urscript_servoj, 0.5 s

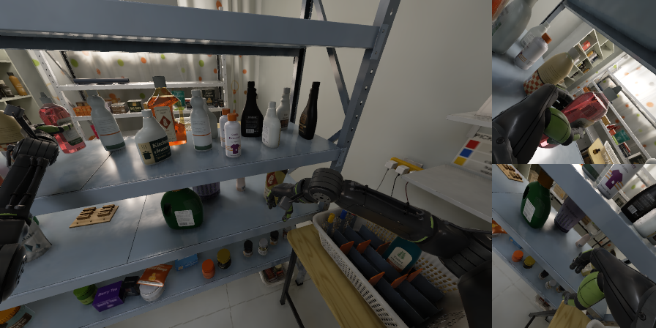R joints 68 54 -62 117 58 -70 36, 502 -167 1018, 9 3 -100, 91 41 9, 47, tips 15 16 124, 24 78 125, 6 78 125, -10 41 65, -22 39 60. L joints 75 36 -22 41 -7 -29 127, 765 579 1260, 100 -6 0, -6 -100 0, 41, tips 15 -18 124, 20 -73 125, 3 -73 125, -13 -73 121, -28 -72 109. Torso joints 441. Base. Head -7 30. Camera 116 -9 1436, 86 -11 -50, -12 -99 0
servoj([1.1829, 0.9387, -1.0756, 2.0476, 1.0116, -1.2245, 0.6337]) # right
rq_move(131) # right
set_thumb([0.015, 0.016, 0.124]) # right
set_index([0.024, 0.078, 0.125]) # right
set_middle([0.006, 0.078, 0.125]) # right
set_ring([-0.010, 0.041, 0.065]) # right
set_little([-0.022, 0.039, 0.060]) # right
servoj([1.3092, 0.6300, -0.3861, 0.7137, -0.1249, -0.5029, 2.2079]) # left
rq_move(147) # left
set_thumb([0.015, -0.018, 0.124]) # left
set_index([0.020, -0.073, 0.125]) # left
set_middle([0.003, -0.073, 0.125]) # left
set_ring([-0.013, -0.073, 0.121]) # left
set_little([-0.028, -0.072, 0.109]) # left
set_torso([0.441])
set_base([0.000, 0.000, 0.0000])
set_head([-0.1210, 0.5195])

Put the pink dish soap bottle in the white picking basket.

servoj([1.1868, 0.9390, -1.0733, 2.0487, 1.0156, -1.2283, 0.6334]) # right
rq_move(122) # right
set_thumb([0.015, 0.011, 0.124]) # right
set_index([0.024, 0.082, 0.125]) # right
set_middle([0.006, 0.082, 0.125]) # right
set_little([-0.021, 0.038, 0.059]) # right
servoj([1.2995, 0.6395, -0.3818, 0.7592, -0.1084, -0.5344, 2.1959]) # left
rq_move(186) # left
set_thumb([0.017, -0.047, 0.116]) # left
set_index([0.021, -0.059, 0.122]) # left
set_middle([0.004, -0.066, 0.123]) # left
set_ring([-0.012, -0.070, 0.121]) # left
set_base([0.000, 0.000, 0.0001])
